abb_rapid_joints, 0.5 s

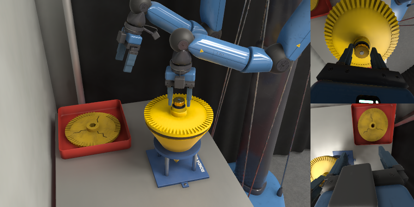R joints 28 -6 130 0 -105 0, 392 -385 359, 29 -16 -95, -48 -88 0, 94. L joints -47 18 91 0 -110 80, 393 -121 300, 0 1 -100, -54 84 1, 51. Torso joints 842. Base. Camera 1176 433 941, -63 -53 -56, -65 76 0
T_ROB_R: MoveAbsJ [28.4,-5.9,130.3,-0.1,-105.4,0.0], vmax, fine, tool0;
T_ROB_R: g_MoveTo 93.7;
T_ROB_L: MoveAbsJ [-47.2,18.3,90.9,-0.3,-109.6,79.6], vmax, fine, tool0;
T_ROB_L: g_MoveTo 51.3;
Set_torso [842.1];
Set_base [0.0,0.0,0.0];

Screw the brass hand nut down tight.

T_ROB_L: MoveAbsJ [-47.1,18.2,90.9,-0.1,-109.3,119.3], vmax, fine, tool0;
